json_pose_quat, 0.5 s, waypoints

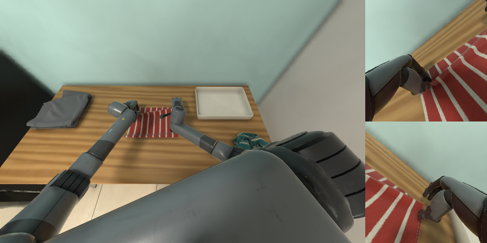R 615 -177 836, 32 -11 -94, 89 -31 34, 39, tips 17 19 123, 26 74 125, 6 75 124, -15 74 121. L 679 74 828, 9 -3 -100, -93 35 -9, 0, tips 15 -37 123, 24 -49 125, 6 -49 125, -13 -48 121. Base. Head -22 58. Camera 114 -26 1487, 49 -20 -85, -38 -93 0
{"right": {"position": [0.615, -0.177, 0.836], "rotation": [0.140, 0.803, 0.570, 0.102], "gripper": 0.039, "thumb": [0.017, 0.019, 0.123], "index": [0.026, 0.074, 0.125], "middle": [0.006, 0.075, 0.124], "ring": [-0.015, 0.074, 0.121]}, "left": {"position": [0.679, 0.074, 0.828], "rotation": [0.027, -0.571, 0.820, -0.037], "gripper": 0.000, "thumb": [0.015, -0.037, 0.123], "index": [0.024, -0.049, 0.125], "middle": [0.006, -0.049, 0.125], "ring": [-0.013, -0.048, 0.121]}, "base": [0.000, 0.000, 0.000], "head": [-0.385, 1.011]}

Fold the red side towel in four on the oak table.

{"right": {"position": [0.614, -0.177, 0.836], "ring": [-0.015, 0.075, 0.121]}, "left": {"position": [0.668, 0.078, 0.827], "rotation": [0.032, -0.570, 0.820, -0.043], "thumb": [0.023, -0.077, 0.101], "index": [0.022, -0.025, 0.111], "middle": [0.006, -0.035, 0.117]}, "head": [-0.383, 1.011]}
